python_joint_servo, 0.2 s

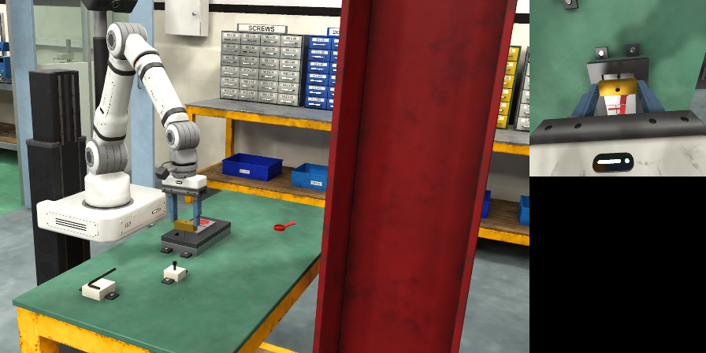R joints 26 18 114 1 45 -116, 485 -202 83, 5 -1 -100, -100 1 -5, 59. Torso joints 389. Base. Camera 1186 -1329 573, -38 89 -27, 91 40 5
arm.servo_j([0.449, 0.319, 1.991, 0.016, 0.785, -2.022])
arm.gripper.move(0.059)
torso.move(0.389)
base.move(0.000, 0.000, 0.000)

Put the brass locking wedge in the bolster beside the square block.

arm.servo_j([0.453, 0.329, 1.988, 0.023, 0.784, -2.031])
arm.gripper.move(0.049)
